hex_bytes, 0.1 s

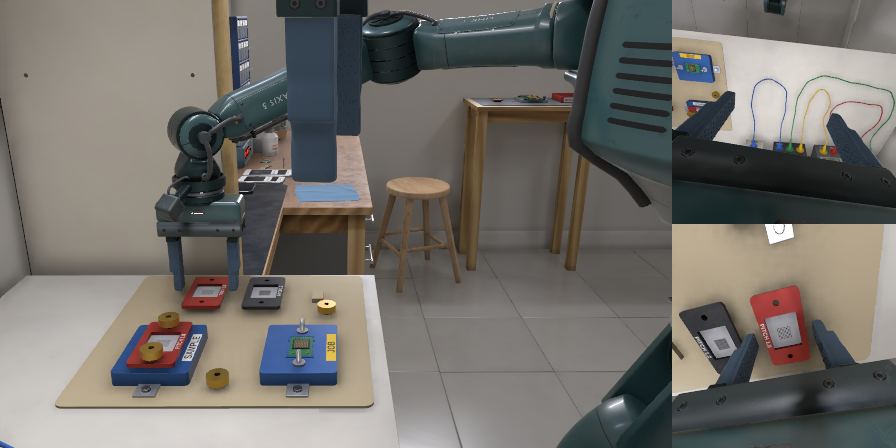R -182 350 781, 0 100 0, -100 0 1, 65. L -2 62 340, 0 100 0, -13 0 -99, 110. Base. Camera 376, 0 32 95, 100 0 0

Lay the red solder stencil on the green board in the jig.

7F980381B80080080068B800800800800800800000800800800
